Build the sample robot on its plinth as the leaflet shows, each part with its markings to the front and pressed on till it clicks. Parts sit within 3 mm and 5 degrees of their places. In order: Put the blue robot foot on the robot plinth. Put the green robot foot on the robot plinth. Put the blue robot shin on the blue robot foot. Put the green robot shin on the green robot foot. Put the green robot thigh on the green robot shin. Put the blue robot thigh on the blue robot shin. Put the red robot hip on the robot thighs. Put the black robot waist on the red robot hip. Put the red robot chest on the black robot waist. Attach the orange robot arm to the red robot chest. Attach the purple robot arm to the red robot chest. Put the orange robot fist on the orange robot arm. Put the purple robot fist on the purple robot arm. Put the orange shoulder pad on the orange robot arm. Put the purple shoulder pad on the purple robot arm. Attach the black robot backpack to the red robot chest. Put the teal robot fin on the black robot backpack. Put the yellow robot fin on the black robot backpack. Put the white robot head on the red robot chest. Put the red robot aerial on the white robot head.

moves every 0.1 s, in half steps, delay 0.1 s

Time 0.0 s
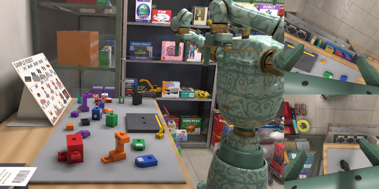C515 R559537612500600499532499405110e559496683 L572535492501600500532500405110e636504471

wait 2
L499500501499498501500
L496500501497496503500
R501498501 L492500500497494506500
L487500502494492509500
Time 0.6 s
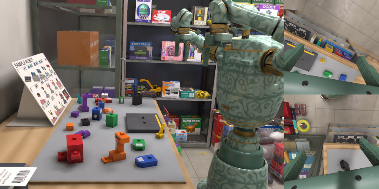C515 R559537612500600499532500405110e559496683 L571535492499600499534499406110e636504471

L483500503494488511500e501496501
L479500504493486516500e500492503
L475498503490486518500e500492503
L469496503490486521500e499498501
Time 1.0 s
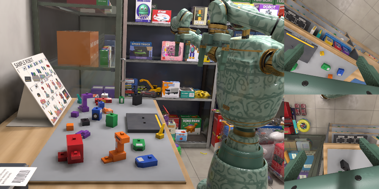C515 R559537612500600499532499405110e559496683 L566536492490599493543498410110e636503471

L462494505492484526500e499498501
L456492505490484530500e501496501
L453486507490486535500e500494503
L449480512492488540500e500494503
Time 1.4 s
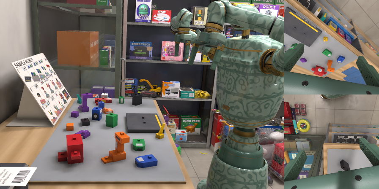C515 R559537612500600499532500405110e559496683 L557535493472595483554501416110e636502472

L442472516493492544500e497496503
L439464522493496547500e497496503
L439456530495502551500e500494503
L439448541495508554500e500494503
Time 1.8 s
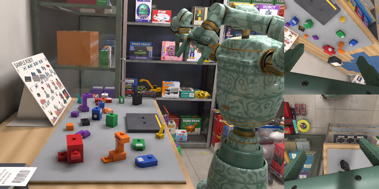C515 R559537612500600499532500405110e559496683 L544528497444579476556515418110e635501473

L445442550496510555500e500494503
L454450544498510554500e507496499
L466470529502508549500e513498496
L478484520505510544500e518500493
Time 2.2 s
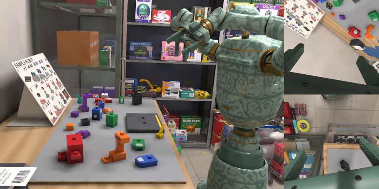C515 R559537612500600499532499405110e559496683 L532518506416550479541532415110e635499474

L483480523502520541500e521502493
L487460533488534541500e528510486
L496442541471546541500e531516483
L510440547459554541500e535520481
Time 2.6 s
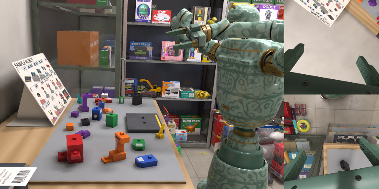C515 R559537612500600499532499405110e559496683 L528511512402521495513537408110e639499472

L527448552451556541500e539522480
L541464558445554539500e538522481
L554484559439554536500e534528483
L564492558431552539500e537528483
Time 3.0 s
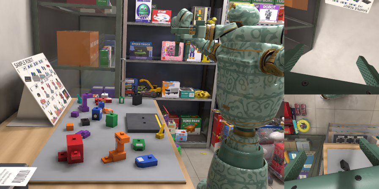C515 R559537612500600499532499405110e559496683 L534501524406498533467496406110e647503468

L572496552423550544500
L577514550423550542500
L580546553427552529500e523516491
L581576546429552515500e514514494
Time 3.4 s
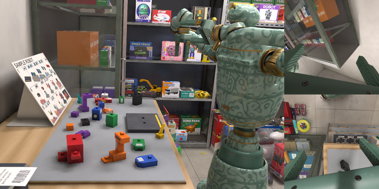C515 R559537612500600499532499405110e559496683 L550504537426502567446437443110e654507466

L579594528431548508500e513510496
L579604508431546505500e514506497
L575604490434540499500e514506497
L569602470435536495500e510506499
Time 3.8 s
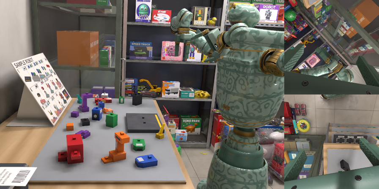C515 R559537612500600499532499405110e559496683 L568525542452538579441420503110e657510465

L562596454436532491500e511504497
L558584444441526489500e508500500
L555576436442522488500e510502499
L550566429446518486500e507504499
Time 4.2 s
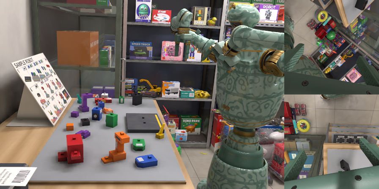C515 R559537612500600499532499405110e559496683 L581545531472574561442436551110e660512464

L545552429453514485500e507504499
L542542429456510485500e506502500
L538534433459506485500e506500500
L535524439465504485500e503500500
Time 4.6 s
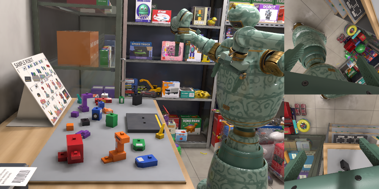C515 R559537612500600499532499405110e559496683 L591556516486593534443464574110e663513464

L531516443469502486500e503502500
L527512450473500487500
L524508459477500489500
L522506466480498492500
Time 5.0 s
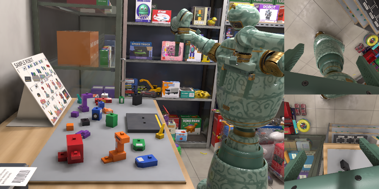C515 R559537612500600499532499405110e559496683 L598560504496599513441487580110e664514464

L518504473484498493500
L515502479487498493500
L510500484490498496500
L506498491494500497500e500506497
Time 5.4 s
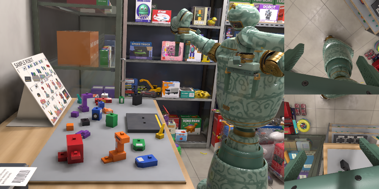C515 R559537612500600499532499405110e559496683 L601561498500600502440499580110e665514464

L504498496
hold
hold
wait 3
B501501500
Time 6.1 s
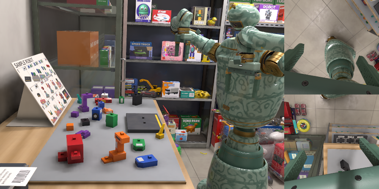C515 R559537612500600499532500405110e559496683 L602561497501600501440500580110e665514464

B503503499
B505505497
B507506496
B510508496
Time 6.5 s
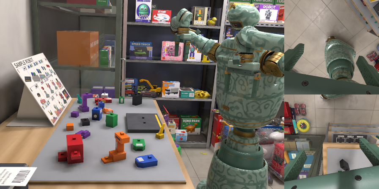C515 R558537611500600499532499405110e559496682 L600561496501600501440500580110e663514462

B512511495
B514513494
B515514493
B517516492
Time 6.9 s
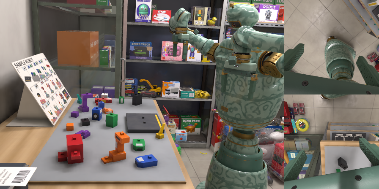C515 R554537606500600499530500405110e556496678 L595561490501600501442500581110e658514456

B519517492
B521518491
B523520490
B524521490
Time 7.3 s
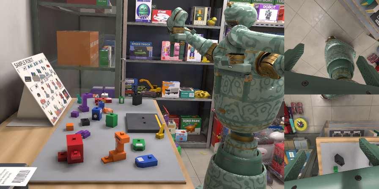C515 R549537599500600499528499404110e553496671 L586561482501600501444500583110e648514446

B525522489
B526523488
B526524488
B527525488
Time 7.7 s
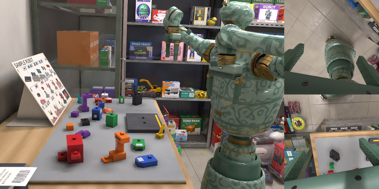C515 R541537590500600499524500403110e548496662 L574561471502600501447500585110e635514434

B528525488
B529526487
R500500500 B530526487
B529526487
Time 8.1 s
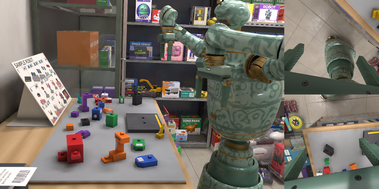C515 R532537580500600499520499402110e541496651 L560561460502600500450500587110e620514421

B529525487
B530526487
B529526488
B528525488
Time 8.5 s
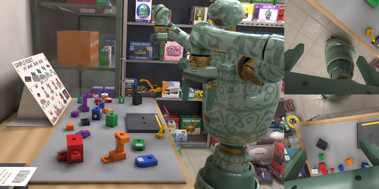C515 R522537570500600499517499401110e534496641 L546561449502600500454500589110e604514407

B527524488
B526524488
B526523488
B525522489
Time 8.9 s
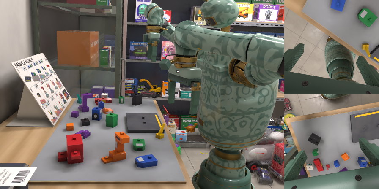C515 R513537561500600499513499401110e528496632 L532561440502600500457500590110e589514396

B523521490
B521519491
B520517491
B518516492
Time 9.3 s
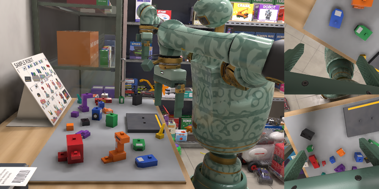C515 R505537554500600500510500400110e522496624 L520561432502600500460500592110e575514386

B517515493
B515513494
B513512494
B510510495
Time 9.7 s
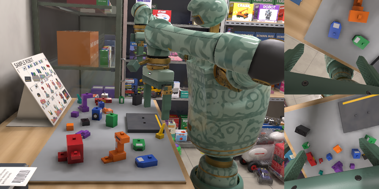C515 R499537549500600500508500400110e517496618 L512561427502600500462500592110e565514379

B508507496
B507505497
B504504498
hold
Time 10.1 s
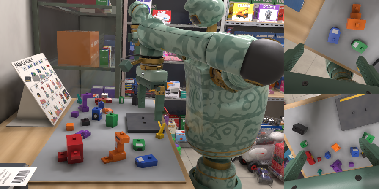C515 R496537547500600499507500400110e515496616 L507561425502600500463500593110e560514376

hold
hold
hold
hold
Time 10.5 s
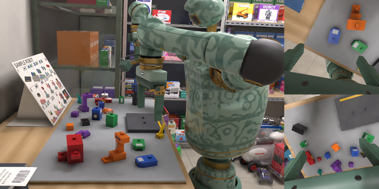C515 R496537547500600499507499400110e515496615 L507561425502600500463500593110e559514375

hold
hold
hold
R499504504500508500500 L501510501
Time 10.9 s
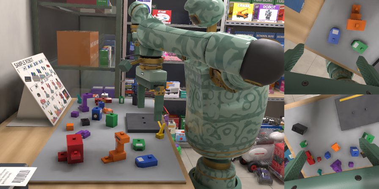C515 R496537547500600499507500400110e515496615 L507561424502600500463500593110e559514376

R496510510500520500500 L503524503500500500460
R492522520500538500500 L504546507500500500460
R489532528500556500460 L507568510501500501469
R486538534500570500460 L509584511500498503500
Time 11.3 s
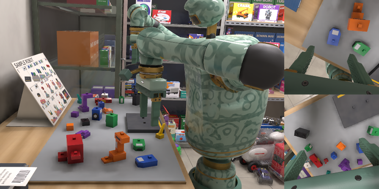C515 R495541550500600499484499401110e515498617 L508569426502600500463500593061e559516375

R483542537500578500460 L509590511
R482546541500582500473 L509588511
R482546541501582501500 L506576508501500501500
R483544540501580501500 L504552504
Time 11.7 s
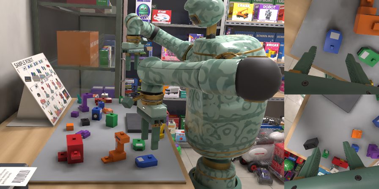C515 R491551558500600499431499428047e517506624 L510588428501600500462500592062e557522375

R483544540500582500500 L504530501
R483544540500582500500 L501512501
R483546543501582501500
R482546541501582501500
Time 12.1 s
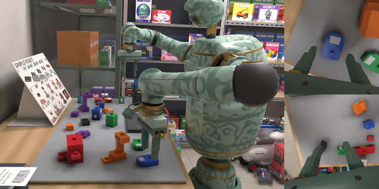C515 R486561567500600499401500483047e520513630 L510594428501600501462500592062e556525374

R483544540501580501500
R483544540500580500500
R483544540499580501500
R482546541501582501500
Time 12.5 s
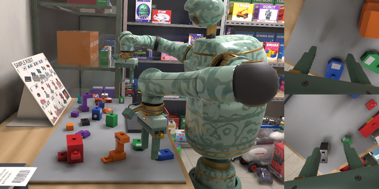C515 R482571576500600499410501544047e524521634 L510594428500600501462499592062e556525374

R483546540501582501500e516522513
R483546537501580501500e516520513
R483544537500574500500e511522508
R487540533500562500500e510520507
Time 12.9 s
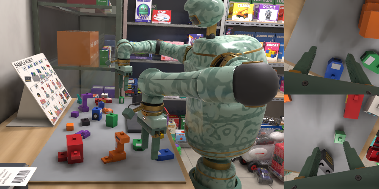C515 R478582585500600499453500588047e527527637 L510594428500600501462499592062e556525374

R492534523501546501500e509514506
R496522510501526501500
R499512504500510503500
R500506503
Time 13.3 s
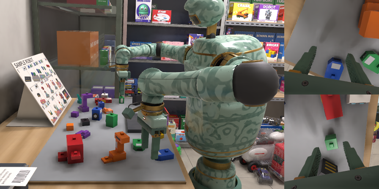C515 R476588589500600500481500598047e529530639 L510594428500600501462499592062e556525374

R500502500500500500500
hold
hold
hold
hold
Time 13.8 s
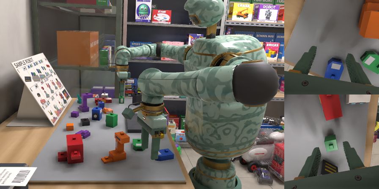C515 R476589589499600499482500598047e529530639 L510594428500600501462499592062e556525374

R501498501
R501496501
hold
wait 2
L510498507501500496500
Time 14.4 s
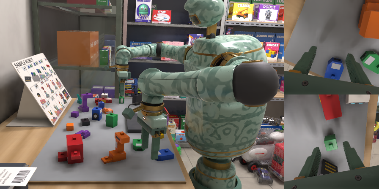C515 R476589589499600499481500598047e529530639 L510594428500600501462499592062e556525374

R501500499 L521498515503500491500
L540496531506500486500
L554496542510502479500
L551498539510502479500
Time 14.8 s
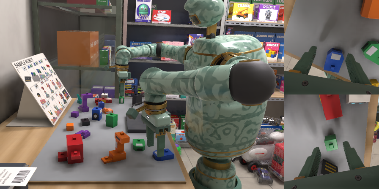C515 R476589589499600499481500598047e529530639 L516594433509600504462500592062e555524375

L543500534507500482500
L527500521504500487500
L513500510
hold
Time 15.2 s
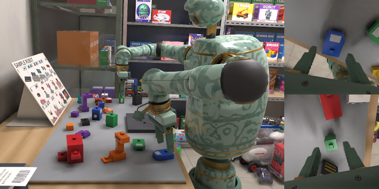C515 R476589589499600499481500598047e529530639 L524594439520598508463500593062e552524376

hold
hold
L500508500
L500518500
L500526500
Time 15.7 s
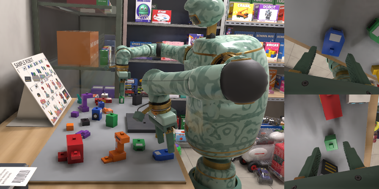C515 R476589589499600499481500598047e529530639 L524595440520598508462500593062e551524376

L501528501
L501524501
L501518499500500500460
L501510499500500500460
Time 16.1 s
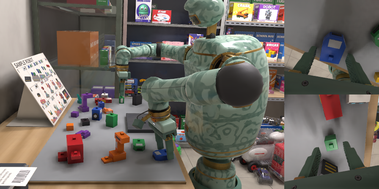C515 R476589589499600499481500598047e529530639 L524600440521597508463500593062e550526376

L500502500500500500460
L500500500501500501490
L500500500501500501490
L500500500500500500490
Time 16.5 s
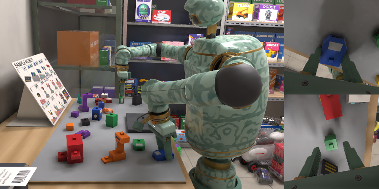C515 R476589589499600499481500598047e529530639 L524602440521597509463500593041e550527376

hold
hold
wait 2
L499494501500502500500
L499484504501506501500
